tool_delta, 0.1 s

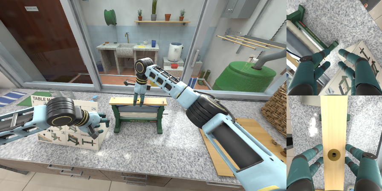R -31 400 426, -17 99 -1, 1 1 100, 51, tips 19 -34 131, 19 34 131, -19 33 131, -19 -34 131. L -205 427 269, 19 91 36, -72 38 -58, 19, tips 18 18 131, 19 -17 131, -19 -18 131, -19 18 131. Base. Camera 630, 0 65 76, 100 0 0

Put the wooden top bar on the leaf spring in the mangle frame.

R499500500500500500514t500489500i500510500m500511500r500489500 L500499500500500500501t500500500i500499500m500499500r500501500 B500500500
